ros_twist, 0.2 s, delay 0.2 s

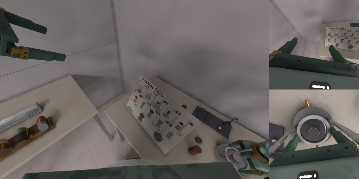R 140 -558 904, -1 0 -100, -96 29 1, 107. L 396 231 1412, 69 -45 -57, -71 -59 -40, 110. Base. Camera 108 -3 1511, 68 -3 -73, -4 -100 0

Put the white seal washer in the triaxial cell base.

right_twist: {linear: {x: 0.002, y: 0.000, z: -0.033}, angular: {x: 0.00, y: 0.00, z: 0.00}}
right_gripper: {position: 0.097}
left_twist: {linear: {x: 0.000, y: 0.000, z: 0.000}, angular: {x: 0.00, y: 0.00, z: 0.00}}
left_gripper: {position: 0.110}
cmd_vel: {linear: {x: 0.000, y: 0.000}, angular: {z: 0.00}}
